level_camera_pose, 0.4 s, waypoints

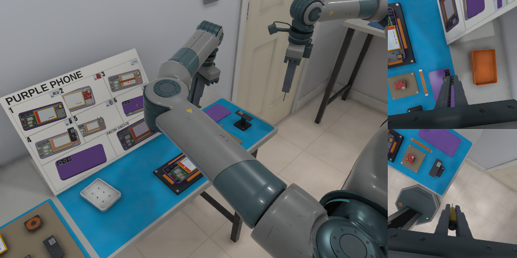R 321 546 848, 0 100 0, 41 0 91, 14. L 3 616 855, -17 98 4, -63 -14 77, 8. Base. Camera 1545, 0 66 75, 100 0 0
R580636462500600500541500591014 L501654464483598504437486577008 B500500500

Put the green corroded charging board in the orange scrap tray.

R580636462500600500541500591000 L485657483470594517439467572007
